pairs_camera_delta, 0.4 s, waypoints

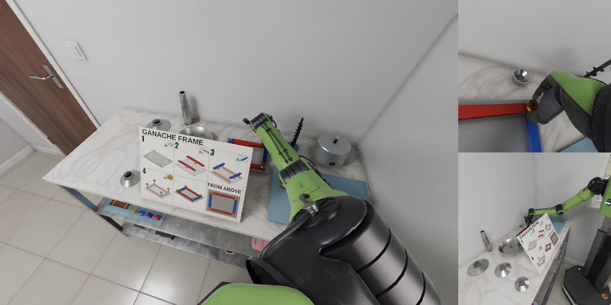R 192 -47 913, 0 67 74, 73 -51 46, 17, tips 14 26 125, 17 71 125, 7 45 70, -10 42 62. Base. Head -38 48. Camera 690, 0 -67 -74

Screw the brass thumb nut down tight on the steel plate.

position x=+0 y=+0 z=+0 rotation rx=+0.0 ry=+0.1 rz=+0.0 grip=-16 thumb thumb_x=-12 thumb_y=+12 thumb_z=-1 index index_x=+12 index_y=-13 index_z=-2 middle middle_x=+0 middle_y=+0 middle_z=+0 ring ring_x=+0 ring_y=+0 ring_z=-1
